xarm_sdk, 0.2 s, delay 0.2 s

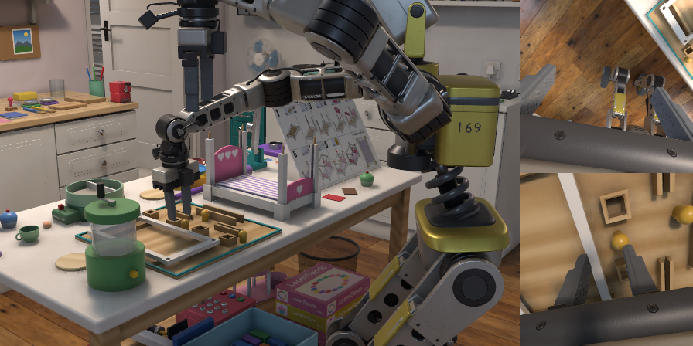R 560 -81 61, -4 -5 -100, -55 -83 7, 38. L 427 283 400, 0 0 -100, 0 -100 0, 110. Base. Camera 199 1369 580, 11 -96 -27, -99 -11 0
right.set_servo_cartesian([560.3, -80.8, 61.4, 176.2, 0.2, -33.3])
right.set_gripper_position(295)
left.set_servo_cartesian([426.8, 282.7, 400.1, 180.0, 0.0, 0.0])
left.set_gripper_position(850)
base.move(0.0, 0.0, 0.0)

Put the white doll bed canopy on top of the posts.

right.set_servo_cartesian([569.6, -66.5, 57.7, 179.7, -0.2, -33.3])
base.move(-0.1, 0.0, 0.0)
